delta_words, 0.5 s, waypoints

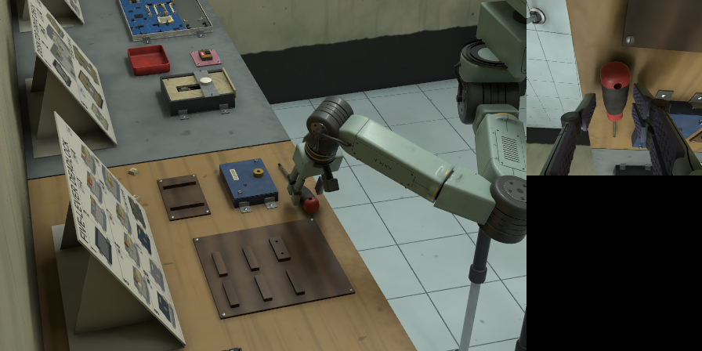R 85 1030 1525, -14 91 40, -94 1 -34, 46. Base. Camera 1063, 0 55 84, 100 1 0

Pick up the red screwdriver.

R down 11 tipaway 0 close 17
